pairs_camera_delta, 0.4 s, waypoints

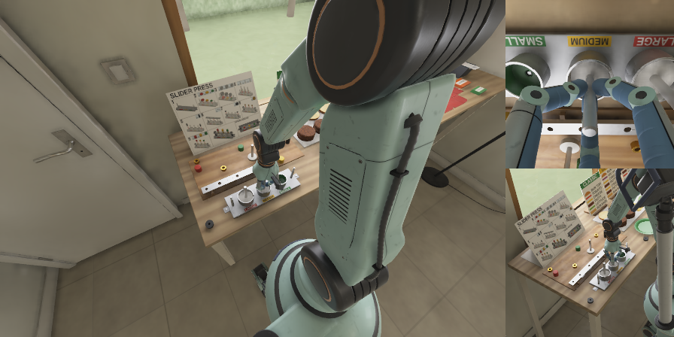R 46 63 687, 0 58 81, -100 -3 2, 6, tips 0 -11 146, 10 6 146, -9 5 146. Base. Head -30 55. Camera 670, 0 -58 -82

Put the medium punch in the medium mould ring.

position x=+0 y=+0 z=+0 rotation rx=+0.1 ry=+0.0 rz=+0.0 grip=-1 thumb thumb_x=+0 thumb_y=-1 thumb_z=+0 index index_x=+1 index_y=+0 index_z=+0 middle middle_x=-1 middle_y=+1 middle_z=+0 | base forward=+0 left=+0 turn_left=+0.0
